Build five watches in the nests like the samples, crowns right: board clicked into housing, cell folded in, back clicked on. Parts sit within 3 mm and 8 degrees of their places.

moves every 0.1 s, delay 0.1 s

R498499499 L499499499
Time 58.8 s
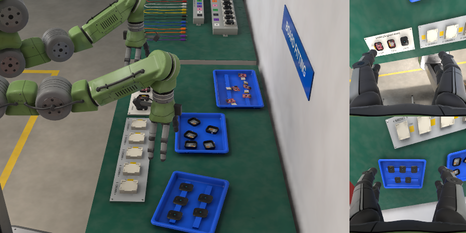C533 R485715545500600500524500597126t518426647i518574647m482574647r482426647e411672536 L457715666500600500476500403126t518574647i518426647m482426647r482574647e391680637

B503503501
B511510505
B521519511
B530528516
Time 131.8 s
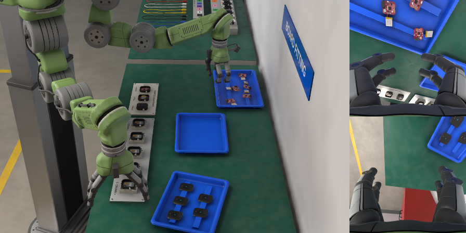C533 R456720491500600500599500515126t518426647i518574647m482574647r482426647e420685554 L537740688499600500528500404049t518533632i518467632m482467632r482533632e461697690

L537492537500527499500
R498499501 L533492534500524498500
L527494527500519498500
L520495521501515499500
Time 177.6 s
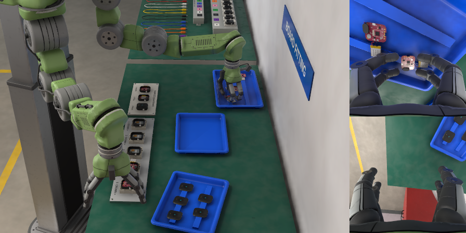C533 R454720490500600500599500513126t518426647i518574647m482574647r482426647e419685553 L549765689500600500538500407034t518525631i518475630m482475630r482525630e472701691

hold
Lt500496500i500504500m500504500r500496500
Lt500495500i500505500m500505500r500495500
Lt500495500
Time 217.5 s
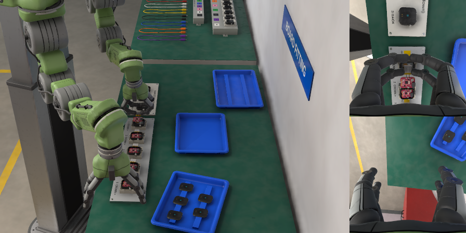C533 R454720490500600500599500513126t518426647i518574647m482574647r482426647e419685553 L458751642505596526600496496000t518510628i518495627m482486631r482515631e427702697

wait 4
L500500502
hold
hold
hold
L500502505501500500500
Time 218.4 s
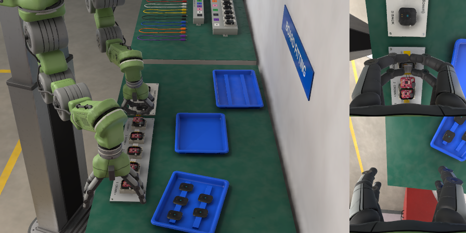C533 R454720490500600500599500513126t518426647i518574647m482574647r482426647e419685553 L458751643505596526600496496000t518510628i518495627m482486631r482515631e427702697

L500505510
L500508514501500500500
L500509515501499499500
L499510511
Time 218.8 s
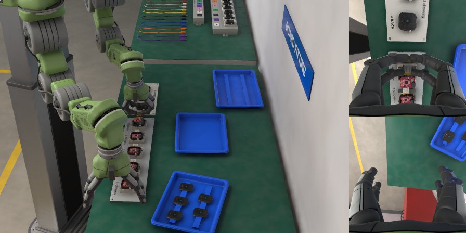C533 R454720490500600500599500513126t518426647i518574647m482574647r482426647e419685553 L458754647505596528600496497000t518510628i518495627m482486631r482515631e426703700

L499510506
L500508503
L500506502
L499503501
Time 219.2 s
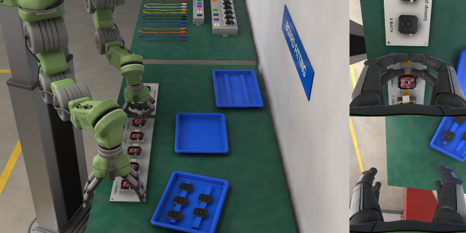C533 R454720490500600500599500513126t518426647i518574647m482574647r482426647e419685553 L458758649505596528600495497000t518510628i518495627m482486631r482515631e425707702

hold
hold
L500500501
Lt500503501i500496501m500505497r500494497
Lt500509503i500488503m500497499r500502499
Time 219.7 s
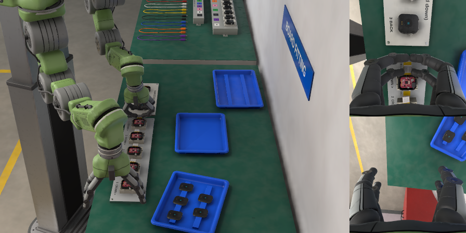C533 R454720490500600500599500513126t518426647i518574647m482574647r482426647e419685553 L458759649505596528600495497000t518510628i518495627m482486631r482515631e425707702

Lt500512503i500484504m500492500r500507500
Li500486503m500491501r500508500
Lt500505500m500493501
Lm500497500
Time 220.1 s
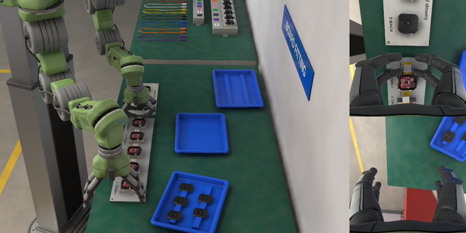C533 R454720490500600500599500513126t518426647i518574647m482574647r482426647e419685553 L458759649505596528600496497025t518521631i518480631m482479631r482521631e425707702

Lr500501500
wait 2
L499499501
L499494501
L500488500
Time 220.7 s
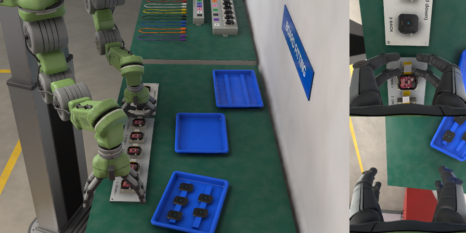C533 R454720490500600500599500513126t518426647i518574647m482574647r482426647e419685553 L458758649505596528600495497029t518523630i518478631m482478631r482523631e425707702

L500486497498501501500
L501487492495501501500
L502489488492500501500
L502491485490500502500
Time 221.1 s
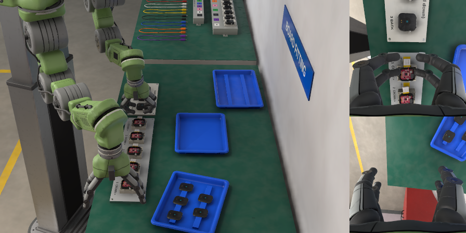C533 R454720490500600500599500513126t518426647i518574647m482574647r482426647e419685553 L459753646504597523600496497029t518523630i518478631m482478631r482523631e425704701

L502491484490500502500
L503491485490500502500
L502492486491500502500
L501493487492500502500
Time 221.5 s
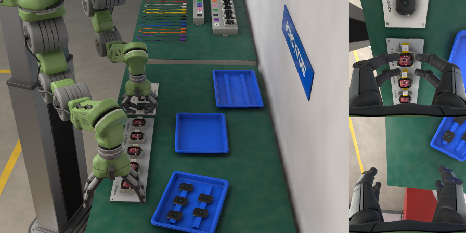C533 R454720490500600500599500513126t518426647i518574647m482574647r482426647e419685553 L460749638501600508600499497029t518523630i518478631m482478631r482523631e426708700

L501495491494500501500
L501497495496500500500
L500498498498500500500
hold
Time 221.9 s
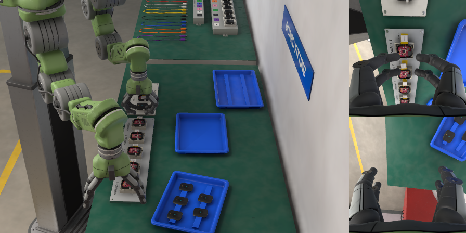C533 R454720490500600500599500513126t518426647i518574647m482574647r482426647e419685553 L461747634500600501600500497029t518523630i518478631m482478631r482523631e426710698

hold
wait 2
B498498502
B492491507
B485482514
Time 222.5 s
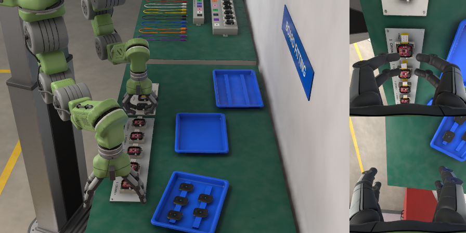C533 R454720490499600500599501514126t518426647i518574647m482574647r482426647e419685553 L460747634500600500600500498029t518523630i518478631m482478631r482523631e426710698

R496499500500500499500 B477472521
B470464526
B465458531
L498499498 B462454534
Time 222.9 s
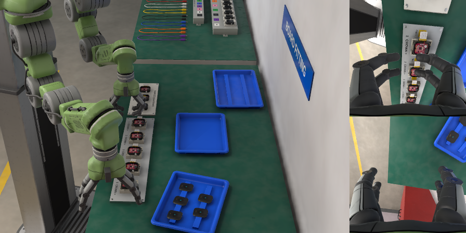C533 R450720486500600500598500521126t518426647i518574647m482574647r482426647e412685548 L446747631500600500600500504029t518523630i518478631m482478631r482523631e410710693

B461451536
B461451537
R501500500 B463454535
B466458532
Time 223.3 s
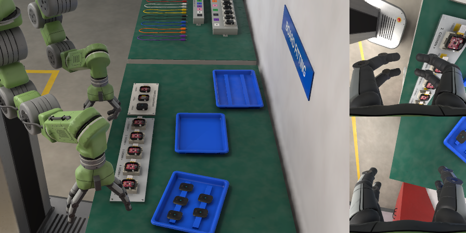C533 R445720479500600500595500531126t518426647i518574647m482574647r482426647e400685536 L425747622500600501599500515029t518523630i518478631m482478631r482523631e383710680

B470463528
B476471522
B483480515
B491490508
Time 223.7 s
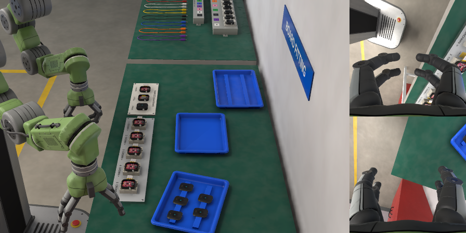C533 R441720474500600500592500539126t518426647i518574647m482574647r482426647e392685527 L410747614500600501597500523029t518523630i518478631m482478631r482523631e362710668

hold
hold
hold
hold
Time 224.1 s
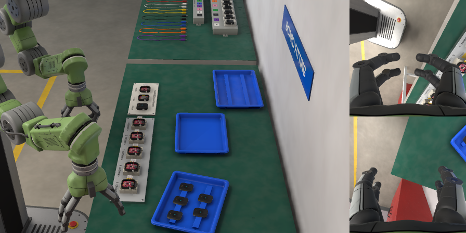C533 R442720474500600500592500540126t518426647i518574647m482574647r482426647e391685525 L409747615500600500597500524029t518523630i518478631m482478631r482523631e359710667

hold
hold
hold
hold
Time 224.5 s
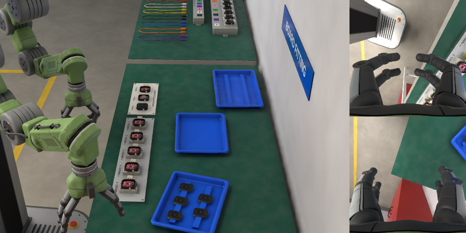C533 R441720473500600500592500539126t518426647i518574647m482574647r482426647e391685525 L409747614500600501597500524029t518523630i518478631m482478631r482523631e359710667

hold
Lt500496502i500501502m500501502r500499502
Lt500482508i500502511m500503511r500498511
R498499500 Lt500464510i500505520m500506520r500495520
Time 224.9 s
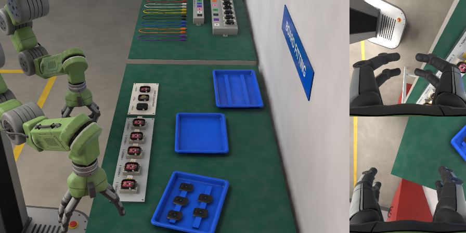C533 R442720474500600500592500540126t518426647i518574647m482574647r482426647e391685525 L409747614500600501597500524026t518520632i518478632m482478632r482523632e359710666

Lt500451502i500512520m500512521r500488520
Lt500453491i500513513m500511513r500486513
Lm500510504r500488505
Lt500480488m500506500
